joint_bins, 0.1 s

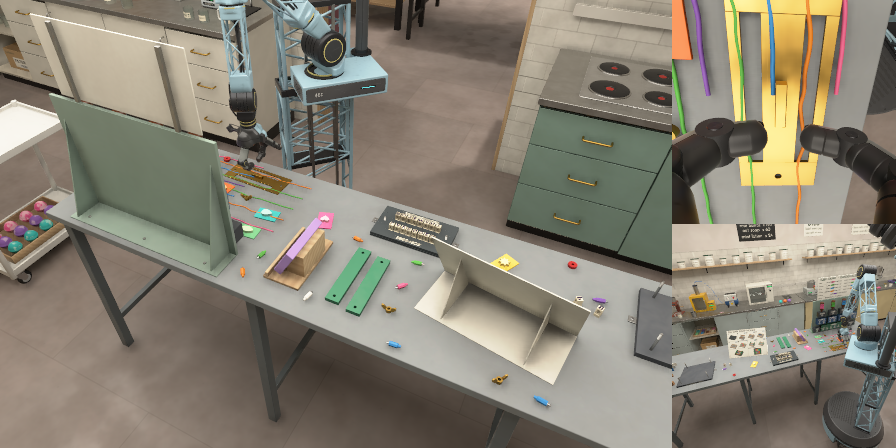R joints 72 36 14 138 -42 12 -151, 266 -350 70, -2 4 -100, -67 74 4, 24, tips 0 -25 158, 30 125 157, 0 22 160, -30 123 158. Torso joints 633. Base. Camera 1905 -543 1192, -71 23 -66, 31 95 -1

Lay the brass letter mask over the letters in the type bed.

128 128 128 128 128 128 128 40 128 128 128 128 128 128 128 128 128 128 128 128 128 128 128 128
